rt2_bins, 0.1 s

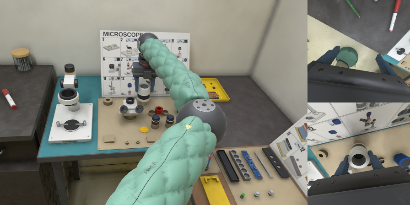R 1034 -334 80, 0 0 -100, 24 -97 0, 56. L 671 238 255, 0 0 -100, 50 -87 0, 110. Camera 117 -381 680, 81 0 -59, 7 -99 10

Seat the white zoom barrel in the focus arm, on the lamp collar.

0 128 128 133 128 128 128 149 128 128 128 128 128 128 0
